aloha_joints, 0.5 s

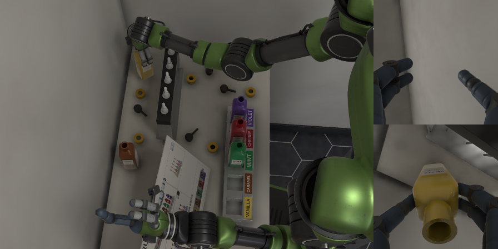R joints 9 34 54 -25 -58 -136, 707 -354 170, -2 3 -100, -71 70 3, 48, tips 0 -32 145, 12 34 147, -12 33 147. L joints 15 -18 142 0 -12 0, 463 321 692, 45 12 88, 85 23 -47, 63, tips 0 41 146, 12 -40 147, -12 -40 146. Torso joints 793. Base. Camera 263 470 1548, 13 -39 -91, -96 -29 -1
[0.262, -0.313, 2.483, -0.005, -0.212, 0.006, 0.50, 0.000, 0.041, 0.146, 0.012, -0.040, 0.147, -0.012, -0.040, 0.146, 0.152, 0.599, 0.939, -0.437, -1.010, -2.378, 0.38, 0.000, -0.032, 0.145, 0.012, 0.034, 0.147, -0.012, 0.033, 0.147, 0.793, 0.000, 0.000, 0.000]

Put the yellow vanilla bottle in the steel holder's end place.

[0.263, -0.314, 2.483, 0.000, -0.211, 0.002, 0.50, 0.000, 0.041, 0.146, 0.012, -0.040, 0.147, -0.012, -0.039, 0.146, 0.057, 0.505, 1.463, -0.411, -1.421, -2.505, 0.27, 0.000, -0.005, 0.135, 0.012, 0.011, 0.141, -0.012, 0.010, 0.141, 0.793, 0.000, 0.000, 0.000]
